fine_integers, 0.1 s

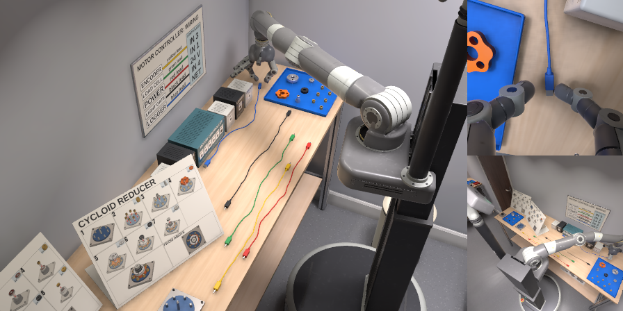R 590 -567 61, 0 -2 -100, 100 6 0, 24, tips 0 -25 176, 30 125 157, 0 22 178, -30 125 157. Camera 126 1300 1346, 23 -70 -68, -96 -30 -1
59030,-56653,6143,21450,22687,-245,2369,0,-2497,17625,3034,12474,15689,0,2202,17791,-3034,12476,15687

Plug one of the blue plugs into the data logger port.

59556,-56645,5026,19535,24002,-602,2388,0,-2493,17633,3034,12472,15691,0,2227,17800,-3034,12472,15691
